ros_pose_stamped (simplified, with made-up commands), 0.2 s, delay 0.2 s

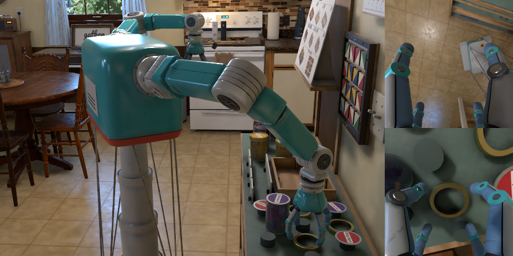R 305 -595 52, 0 1 -100, -5 -100 -1, 87, tips 0 -51 123, 51 0 123, 0 50 123, -51 0 123. L 390 342 308, 0 0 -100, 53 -85 0, 126, tips 0 73 123, 73 0 123, 0 -73 123, -73 0 123. Base. Camera -349 -1399 687, 36 87 -32, 92 -39 -2
right_pose: {position: {x: 0.3055, y: -0.5951, z: 0.0521}, orientation: {x: -1.000, y: 0.027, z: 0.000, w: 0.004}}
right_gripper: {position: 0.0875}
right_thumb: {thumb_x: 0.0000, thumb_y: -0.0507, thumb_z: 0.1233}
right_index: {index_x: 0.0505, index_y: 0.0000, index_z: 0.1232}
right_middle: {middle_x: 0.0000, middle_y: 0.0502, middle_z: 0.1232}
right_ring: {ring_x: -0.0505, ring_y: 0.0000, ring_z: 0.1232}
left_pose: {position: {x: 0.3896, y: 0.3422, z: 0.3078}, orientation: {x: 0.962, y: 0.273, z: -0.001, w: 0.001}}
left_gripper: {position: 0.1261}
left_thumb: {thumb_x: 0.0000, thumb_y: 0.0727, thumb_z: 0.1231}
left_index: {index_x: 0.0728, index_y: 0.0000, index_z: 0.1231}
left_middle: {middle_x: 0.0000, middle_y: -0.0728, middle_z: 0.1231}
left_ring: {ring_x: -0.0728, ring_y: 0.0000, ring_z: 0.1231}
base: {forward: 0.0000, left: 0.0000, turn_left: 0.000}

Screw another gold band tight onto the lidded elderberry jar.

right_pose: {position: {x: 0.3065, y: -0.5963, z: 0.0397}, orientation: {x: -1.000, y: 0.028, z: 0.000, w: 0.004}}
right_gripper: {position: 0.0839}
right_thumb: {thumb_x: 0.0000, thumb_y: -0.0467, thumb_z: 0.1233}
right_index: {index_x: 0.0465, index_y: 0.0000, index_z: 0.1232}
right_middle: {middle_x: 0.0000, middle_y: 0.0472, middle_z: 0.1232}
right_ring: {ring_x: -0.0465, ring_y: 0.0000, ring_z: 0.1232}
left_pose: {position: {x: 0.3895, y: 0.3421, z: 0.3079}, orientation: {x: 0.962, y: 0.273, z: -0.002, w: 0.001}}
